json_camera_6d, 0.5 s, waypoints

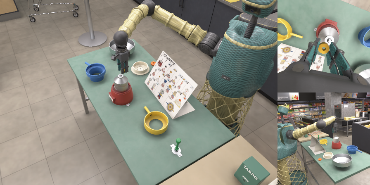R -104 -156 1440, 1 71 70, -50 -61 62, 30. Base. Camera 1192, 0 -70 -71
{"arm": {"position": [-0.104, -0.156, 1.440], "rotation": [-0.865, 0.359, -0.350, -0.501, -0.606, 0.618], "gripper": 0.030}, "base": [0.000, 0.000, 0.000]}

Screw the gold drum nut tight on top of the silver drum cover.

{"arm": {"position": [-0.125, -0.148, 1.462], "rotation": [-0.868, 0.353, -0.350, -0.497, -0.616, 0.611], "gripper": 0.022}, "base": [0.000, 0.000, 0.000]}
